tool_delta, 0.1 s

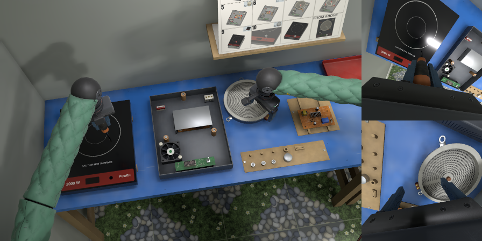R 250 1336 734, 0 100 0, -65 0 76, 94. L -323 1169 601, 0 100 0, 92 0 40, 29. Base. Camera 1415, -4 89 46, 100 5 0

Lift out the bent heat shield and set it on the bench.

R546526497500500512512 L501500500500500500471 B500500500
